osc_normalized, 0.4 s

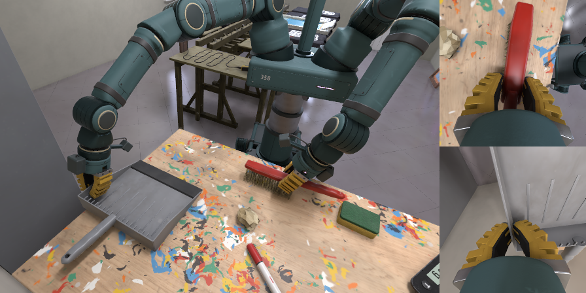R 736 -465 842, 33 -8 -94, 23 97 0, 1. L 564 6 864, -8 -37 -93, -98 20 0, 31. Camera 1030 -90 1323, -75 -16 -64, -26 96 7

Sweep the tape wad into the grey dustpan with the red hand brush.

[0.000, 0.000, 0.000, 0.000, 0.000, 0.000, 1.00, 0.001, 0.004, 0.042, 0.000, 0.000, 0.000, 0.93]
